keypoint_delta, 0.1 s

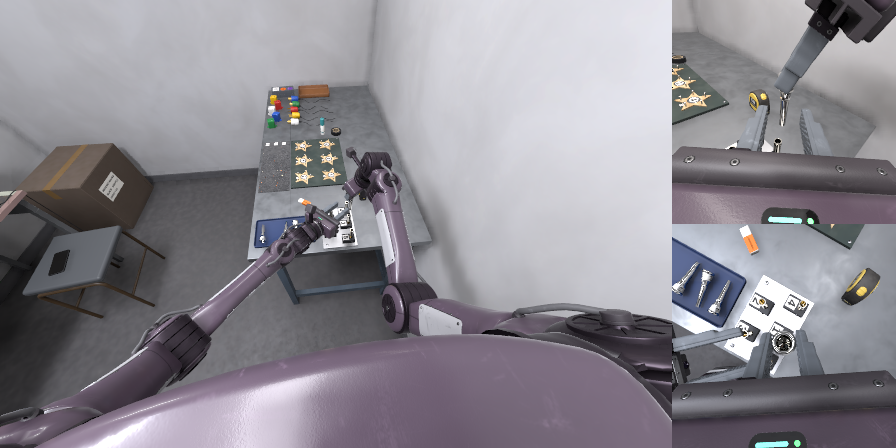R 55 589 544, -25 91 33, 76 -2 65, 26. L 15 614 500, 63 18 75, 77 -3 -64, 36. Camera 1593, 0 82 58, 100 0 0

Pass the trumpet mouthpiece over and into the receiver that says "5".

R500499499519499517480501484 L507501509
